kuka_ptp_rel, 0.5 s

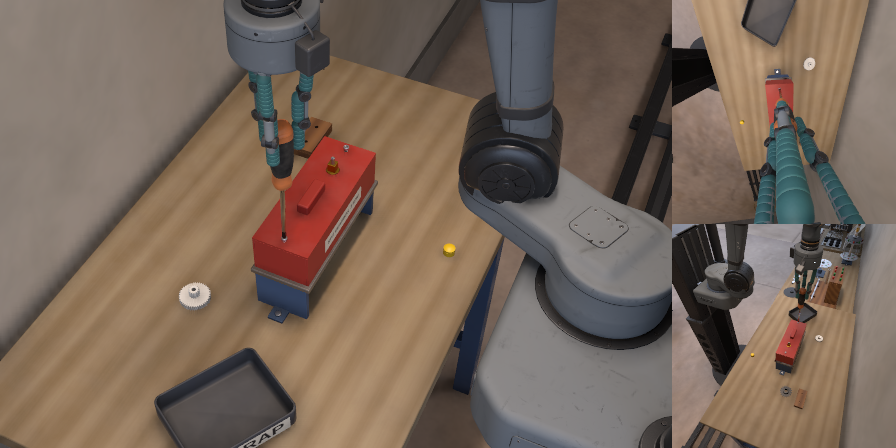R joints 24 -35 0 107 -25 86 -143, 469 -9 315, 1 0 -100, 76 64 1, 31. Torso joints 803. Base. Camera 70 694 1059, 28 -61 -74, -91 -42 0

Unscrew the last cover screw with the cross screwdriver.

PTP_REL {A1 -7.96, A2 12.49, A3 -1.51, A4 1.88, A5 0.06, A6 -0.29, A7 56.57}
GRIP(19.7)
